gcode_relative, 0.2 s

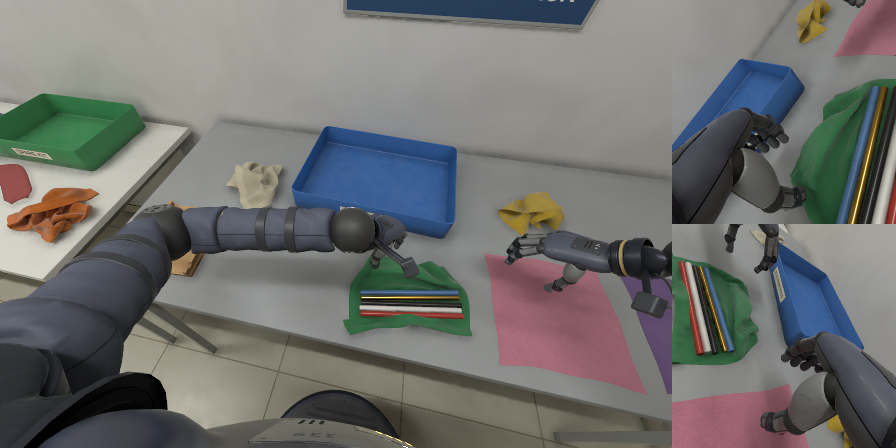R 458 -343 133, 5 7 -100, 60 80 8, 70, tips 15 8 125, 21 92 126, 4 94 125, -12 95 121, -28 95 107. L 469 -42 107, 4 -3 -100, -84 54 -5, 58, tips 15 -10 125, 21 -83 125, 4 -84 125, -12 -85 122, -28 -87 109. Base. Head 10 52. Camera 124 13 641, 60 11 -79, 17 -98 0

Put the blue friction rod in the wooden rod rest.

T1 G91 G1 X0.0 Y0.0 Z0.0 A0.0 B0.0 C0.0 S80.0
T1 M100 (thumb) 0.1 -14.4 -1.0
T1 M100 (index) 0.0 5.7 -1.0
T1 M100 (middle) 0.0 3.7 0.0
T2 G91 G1 X-0.5 Y-2.1 Z-0.2 A0.5 B0.1 C2.1 S53.3
T2 M100 (thumb) 0.0 -0.7 0.0
T2 M100 (index) 0.0 1.1 0.0
T2 M100 (ring) 0.6 2.4 0.0
T2 M100 (little) -0.1 1.8 0.0
